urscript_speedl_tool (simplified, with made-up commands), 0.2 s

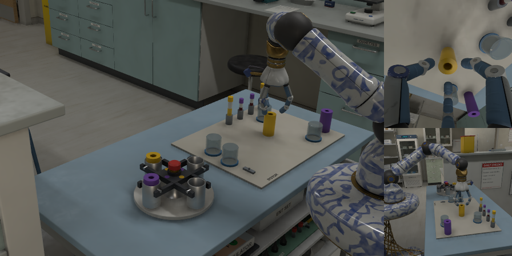R 287 656 1519, 0 100 0, 69 0 72, 54, tips 0 -35 147, 30 18 147, -30 18 147. Base. Camera 764, 1 44 90, 100 -3 0

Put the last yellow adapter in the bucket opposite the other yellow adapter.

speedl(in_tool([-0.001, -0.001, 0.052, 0.00, 0.00, 0.00]), a=5)
rq_move(158)
set_thumb([0.000, 0.000, 0.000])
set_index([0.000, 0.000, 0.000])
set_middle([0.000, 0.000, 0.000])
set_base([0.000, 0.000, 0.00])
